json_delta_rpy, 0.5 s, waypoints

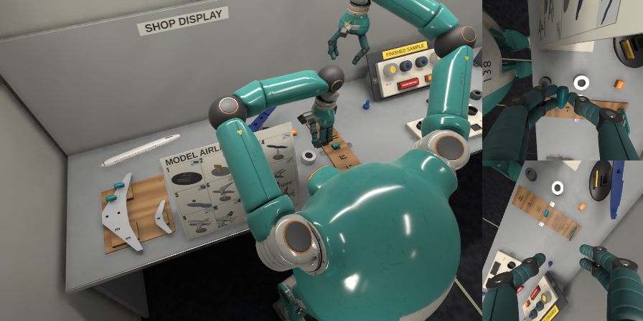R 460 -294 357, -1 0 -100, 90 43 -1, 52, tips 0 -35 146, 12 34 146, -12 34 147. L 311 -93 204, -5 0 -100, 98 -17 -5, 12, tips 0 15 145, 12 -14 147, -12 -14 146. Base. Camera -129 414 930, 54 -27 -80, -49 -87 -3

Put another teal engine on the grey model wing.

{"right": {"position": {"x": 0.0, "y": 0.1, "z": 0.1}, "thumb": {"thumb_x": 0.0, "thumb_y": 0.8, "thumb_z": -0.7}, "index": {"index_x": 0.0, "index_y": 0.0, "index_z": 0.2}, "middle": {"middle_x": 0.0, "middle_y": -0.2, "middle_z": 0.1}}, "left": {"position": {"x": 18.4, "y": 173.9, "z": 91.0}, "rotation": {"roll": 0.4, "pitch": 0.6, "yaw": 0.5}, "grip": 0.00, "thumb": {"thumb_x": 0.0, "thumb_y": -15.0, "thumb_z": -6.6}, "index": {"index_x": 0.0, "index_y": 12.2, "index_z": -4.5}, "middle": {"middle_x": 0.0, "middle_y": 11.4, "middle_z": -4.5}}, "base": {"forward": 0.1, "left": 0.2, "turn_left": 0.0}}
